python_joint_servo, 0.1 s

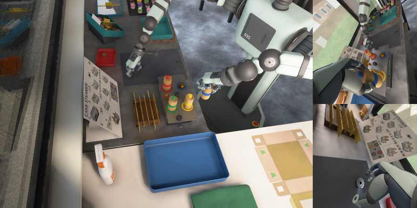R joints 105 47 43 85 21 2 -65, 591 -305 17, -1 -1 -100, 97 26 -1, 25, tips 13 13 91, 14 65 91, 5 37 62, -8 34 55. L joints 132 42 59 113 38 -19 -70, 471 92 231, 1 0 -100, -47 88 -1, 29, tips 13 -18 104, 19 -60 105, 6 -59 105, -8 -36 47. Torso joints 569. Base. Camera 968 436 929, -33 -46 -82, -84 54 4
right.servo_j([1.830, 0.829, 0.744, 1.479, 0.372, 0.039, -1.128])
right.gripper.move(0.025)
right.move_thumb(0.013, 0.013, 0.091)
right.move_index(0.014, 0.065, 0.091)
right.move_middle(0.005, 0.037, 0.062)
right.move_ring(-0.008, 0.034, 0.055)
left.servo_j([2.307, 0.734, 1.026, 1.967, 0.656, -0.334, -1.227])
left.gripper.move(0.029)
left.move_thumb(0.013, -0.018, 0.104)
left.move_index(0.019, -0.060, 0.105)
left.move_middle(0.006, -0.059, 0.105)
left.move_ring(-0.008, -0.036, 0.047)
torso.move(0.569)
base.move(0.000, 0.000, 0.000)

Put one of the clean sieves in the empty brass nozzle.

right.servo_j([1.815, 0.825, 0.742, 1.465, 0.359, 0.037, -1.131])
right.gripper.move(0.022)
right.move_thumb(0.013, 0.016, 0.091)
right.move_index(0.014, 0.061, 0.091)
left.gripper.move(0.014)
left.move_thumb(0.015, -0.046, 0.094)
left.move_index(0.018, -0.045, 0.101)
left.move_middle(0.005, -0.046, 0.100)
left.move_ring(-0.008, -0.035, 0.047)
